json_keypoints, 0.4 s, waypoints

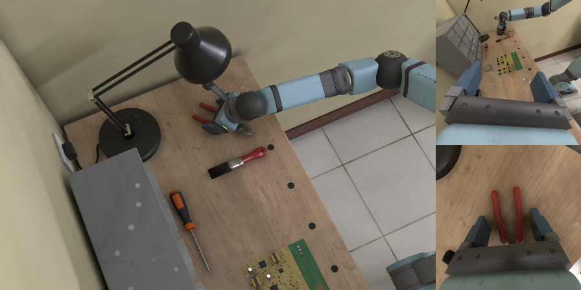R 594 -746 25, 36 -42 -83, -76 -65 0, 75. L 606 79 273, -14 -97 -22, -88 22 -42, 94. Camera 833 -89 1489, -13 -36 -92, -91 41 -3
{"right": {"points": [550.8, -694.8, 124.4, 630.5, -714.7, 24.7, 557.9, -776.6, 24.7]}, "left": {"points": [622.6, 195.3, 298.9, 555.9, 91.9, 248.7, 656.1, 66.8, 297.1]}}

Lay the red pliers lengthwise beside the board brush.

{"right": {"points": [550.7, -694.9, 124.6, 617.2, -726.0, 24.9, 571.0, -765.4, 24.9]}, "left": {"points": [622.7, 195.5, 299.0, 556.1, 92.0, 248.8, 656.3, 66.9, 297.2]}}
